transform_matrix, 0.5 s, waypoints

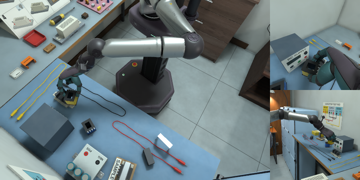R 637 20 121, 40 28 -88, 57 -82 0, 37, tips 15 18 124, 24 70 126, 6 70 125, -10 43 56, -22 42 51. Camera 767 441 839, -40 -28 -87, -65 76 6
matrix: 0.722 0.568 0.396 0.637 0.495 -0.823 0.277 0.020 0.483 -0.004 -0.875 0.121; gripper: 0.037; thumb: 0.015 0.018 0.124; index: 0.024 0.070 0.126; middle: 0.006 0.070 0.125; ring: -0.010 0.043 0.056; little: -0.022 0.042 0.051

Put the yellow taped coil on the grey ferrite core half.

matrix: 0.858 0.198 0.473 0.648 0.174 -0.980 0.095 -0.048 0.483 0.001 -0.876 0.104; gripper: 0.023; thumb: 0.017 0.040 0.119; index: 0.023 0.058 0.123; middle: 0.005 0.060 0.122; ring: -0.010 0.044 0.056; little: -0.021 0.041 0.051
